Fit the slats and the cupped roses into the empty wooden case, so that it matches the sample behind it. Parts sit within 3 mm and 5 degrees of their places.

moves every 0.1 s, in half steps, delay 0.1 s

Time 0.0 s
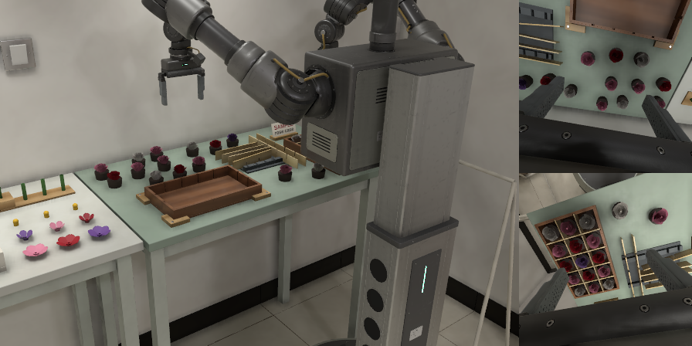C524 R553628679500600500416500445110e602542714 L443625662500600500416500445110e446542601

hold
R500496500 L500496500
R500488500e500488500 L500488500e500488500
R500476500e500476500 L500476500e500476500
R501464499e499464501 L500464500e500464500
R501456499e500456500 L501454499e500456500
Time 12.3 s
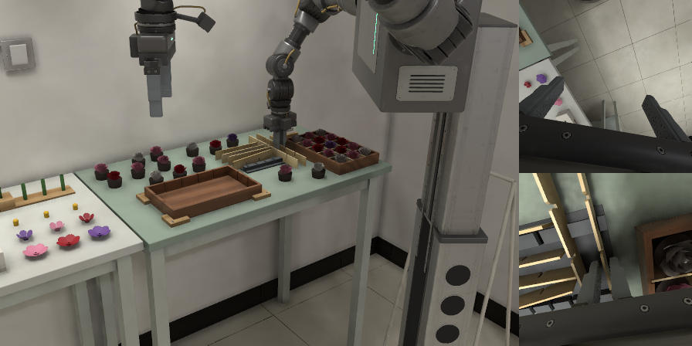C524 R519682709500600500582500558014e548559723 L457575491500600500502500400110e511493461

R500498500500500500486
hold
hold
hold
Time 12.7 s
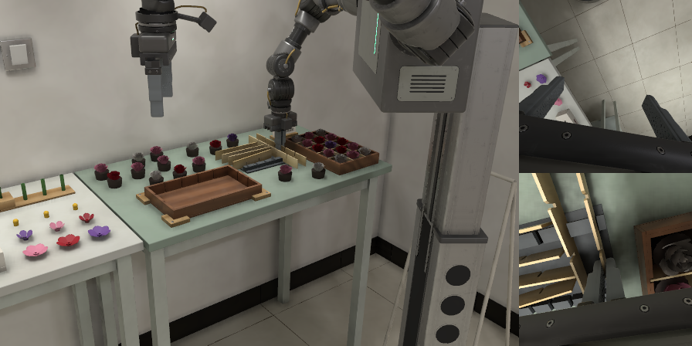C524 R519682709500600500582500558003e548559723 L458575491500600500502500400110e511493461

hold
hold
R500464500
R500428497
R493398490
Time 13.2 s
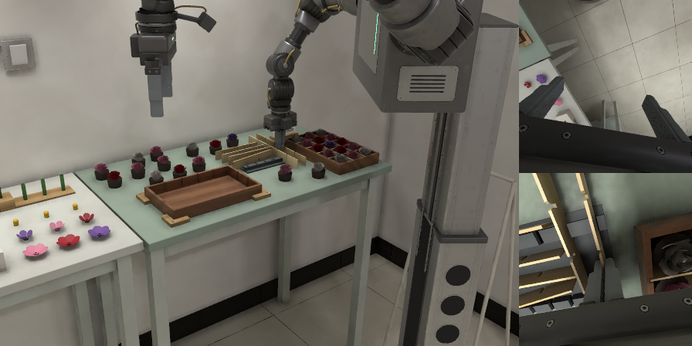C524 R519680709500600500582500558002e549558724 L458575491500600500502500400110e511493461

R487396479500504500500
R473418462500518500500
R461454448501532499500
R449484432500542497500
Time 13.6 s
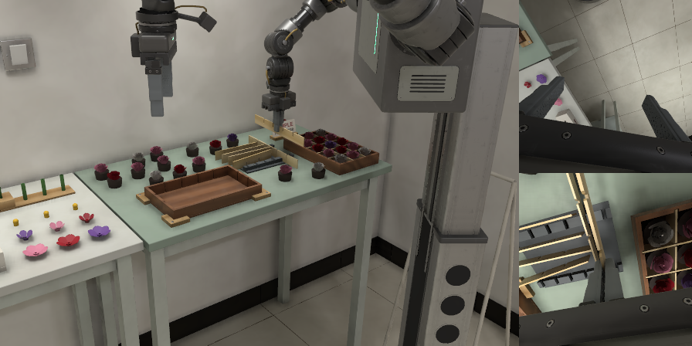C524 R517663706499600500583501556002e557550727 L458575491500600500502500400110e511493461

R441496425500544497500
R440500421500544500500
R441500420500542500500
R443500421500542500500
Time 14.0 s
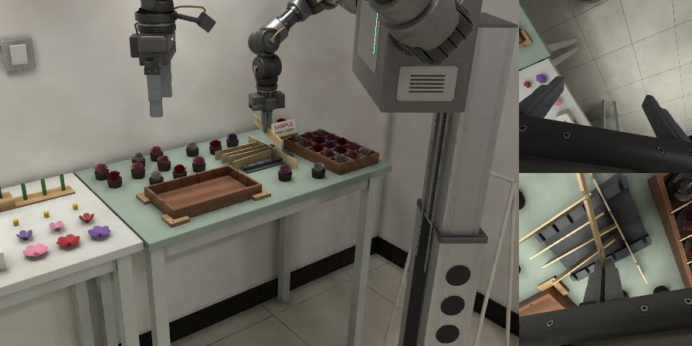C524 R505659692500600500596500528002e543553723 L457576491500600500502500400110e511493461

R441498420500544500500
R440500421500544500500
R440500421500544500500e422510448
R440500421500544500500
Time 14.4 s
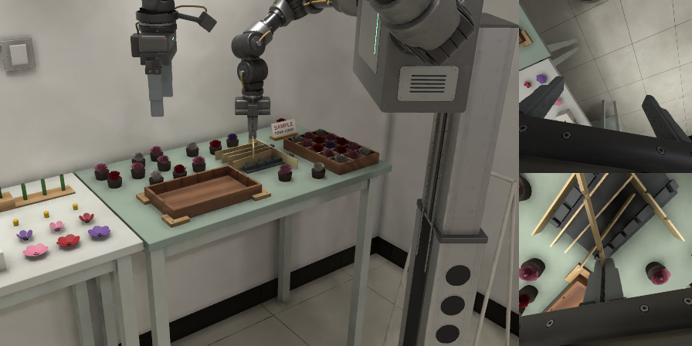C524 R494659677500600500600500500002e528556714 L458575491500600500502500400110e511493461

R440498421501542501500
R443500421500542500500
R443500421500544500500
R441500423500544500500
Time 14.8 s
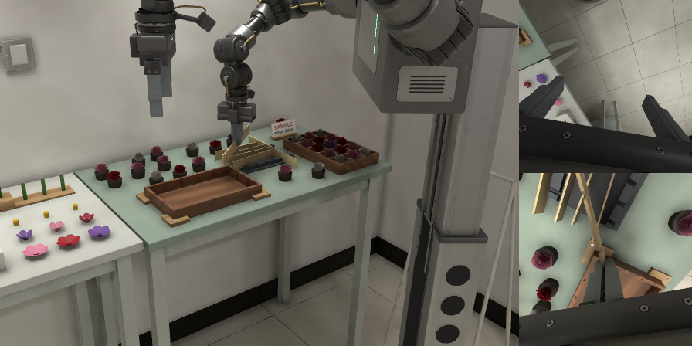C524 R482659661500600500596500472002e513558703 L458575491500600500502500400110e511493461

R440500421500544503500
R441500423501542501500
R443500421500542500500e449506424
R443500421500544500500
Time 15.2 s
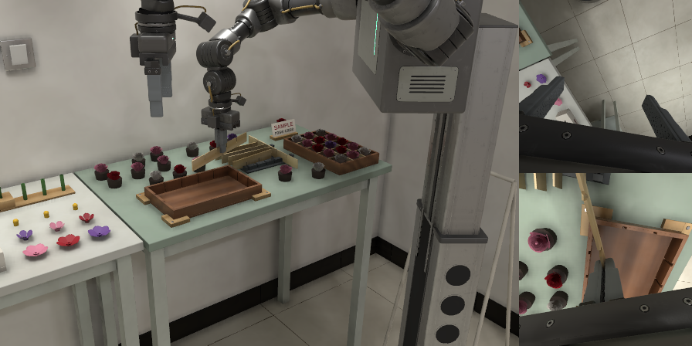C524 R471660647500600500583500445002e502562690 L458575491500600500502500400110e511493461

R444504425500542500500
R453516437500536500500
R463532452500528500500
R477550472503516500500
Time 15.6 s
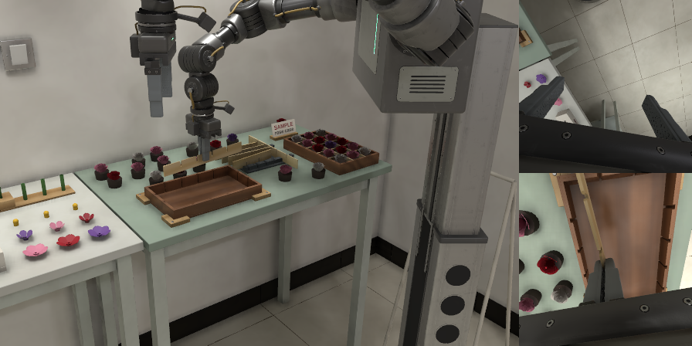C524 R460661632501600500565500424002e493564674 L458575491500600500502500400110e511493461

R490556487504506499500
R499542496
R500516500
hold
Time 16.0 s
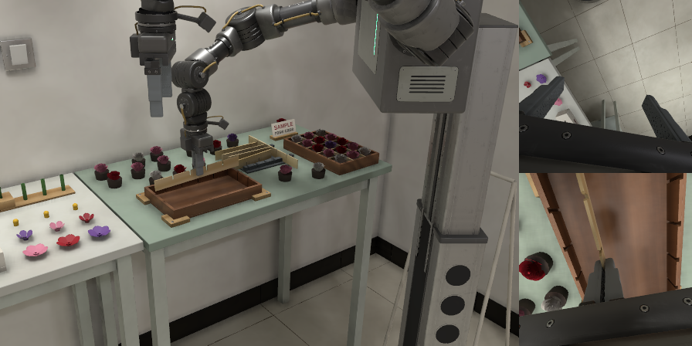C524 R457670628502600502559500419002e491571665 L458575491500600500502500400110e511493461

hold
hold
R500510503
R497518503499502499500
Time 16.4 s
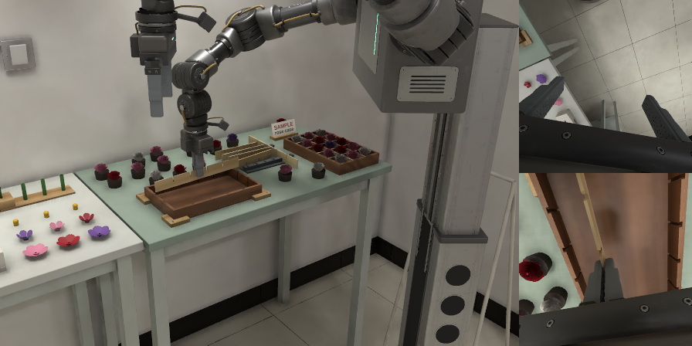C524 R457670628502600502559501420002e491571665 L458575491500600500502500400110e511493461

R497518500
R496508499
R499504499499500501500
R499504499499500504500
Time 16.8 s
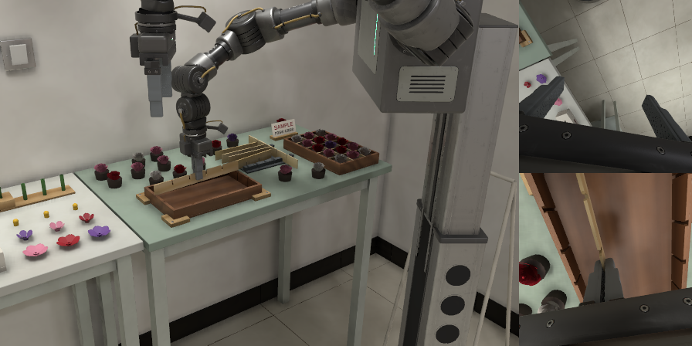C524 R456673628502600501559500419002e491572664 L458575491500600500502500400110e511493461

R500506500
R500508500497500503500
R501512501
R501516501
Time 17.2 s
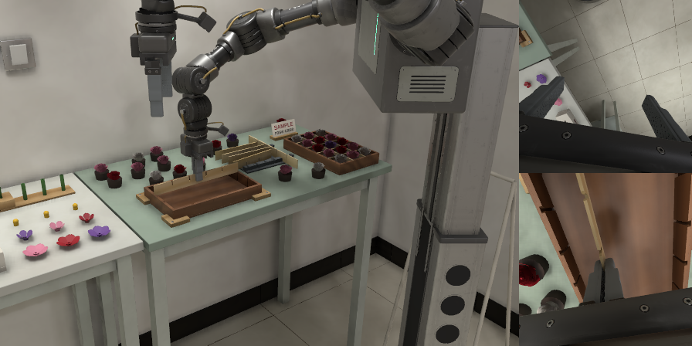C524 R456674628500600500559500419002e492573665 L458575491500600500502500400110e511493461

R501524501
R500528500
R503528500
R500522500
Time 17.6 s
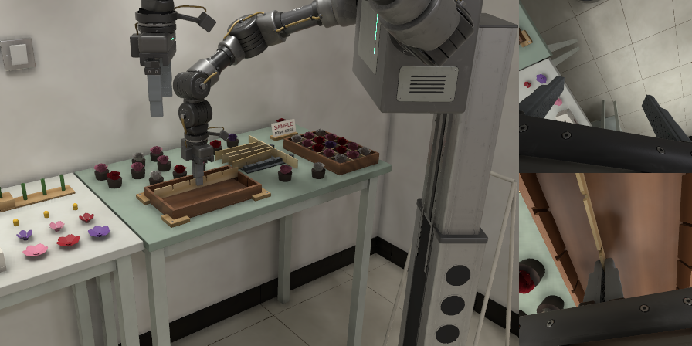C524 R456678629500600500559499419002e493576665 L458575491500600500502500400110e511493461

R500514500
hold
hold
R501502501500500500512
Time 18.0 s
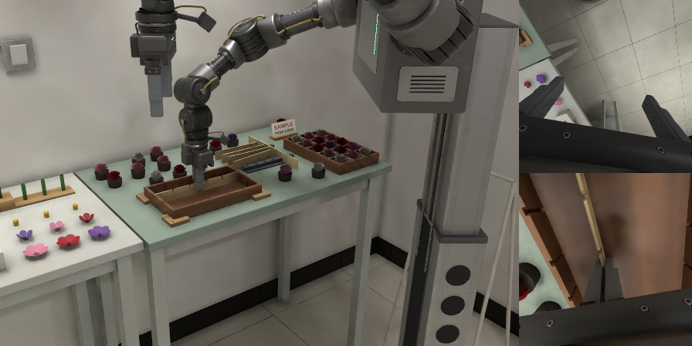C524 R456681629500600500559500419002e493578663 L458575491500600500502500400110e511493461

hold
hold
hold
R500492500
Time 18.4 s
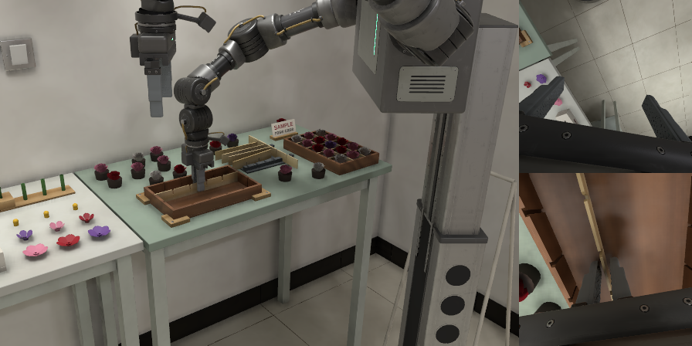C524 R456682629500600500559500419014e493578663 L458575491500600500502500400110e511493461

R501464499
R501430501500498500524e490454524
R506410514500496500500e493438541
R513410532500490500500
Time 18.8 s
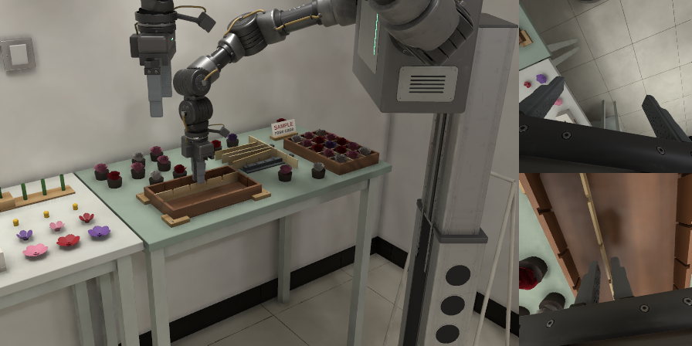C524 R456673629500600500559500420024e493574666 L458575491500600500502500400110e511493461

R524434552500478500500
R530460566500466500500
R536486578501460499500
R539496586500458497500
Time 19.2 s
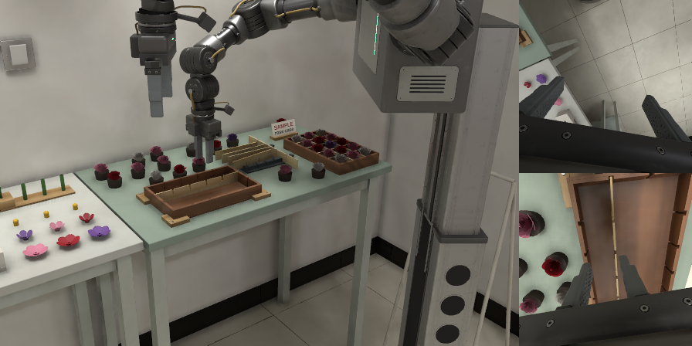C524 R461661639499600500572500430038e495564678 L458575491500600500502500400110e511493461

R540500587499458499500
R540498587500456500500
R542498586500456500500e547478566
R540498587500458500500e550478563
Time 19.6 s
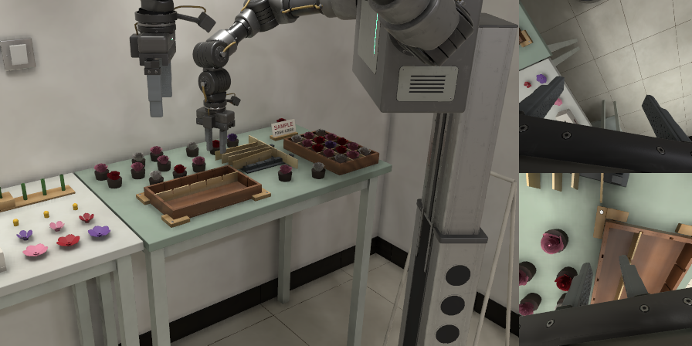C524 R469661656500600500589500454038e504561692 L458575491500600500502500400110e511493461

R542500589500458500500e554480562
R540500587500458500500e556484558
R540498587500458500500e553482552
R540498587500458500500
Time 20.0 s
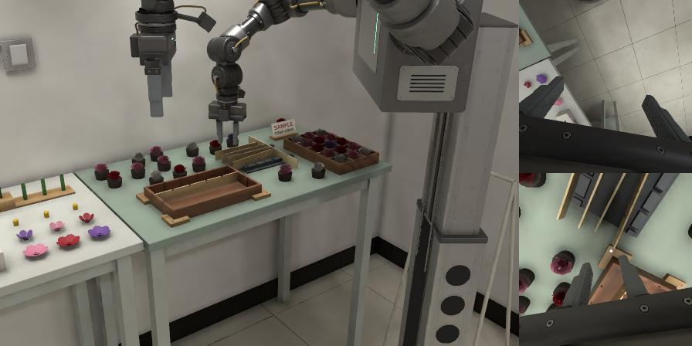C524 R477661673500600500598500481038e514557704 L458575491500600500502500400110e511493461

R539498586500458500500
R540498587500458500500
R540498587500458500500
R542498589500456500500
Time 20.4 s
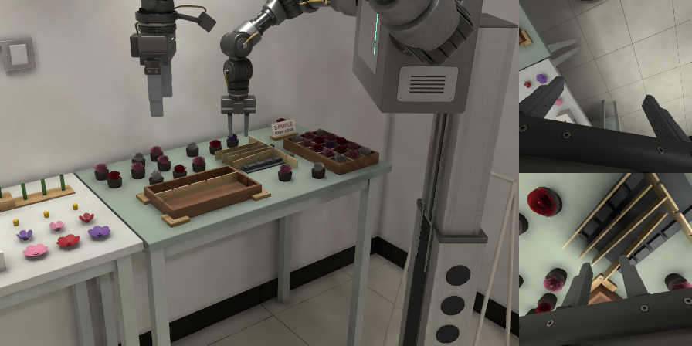C524 R485661690500600500600500509038e525554713 L458575491500600500502500400110e511493461

R540498587500456500500
R540500587500458500500
R540500587500458500500
R539498586500458500500
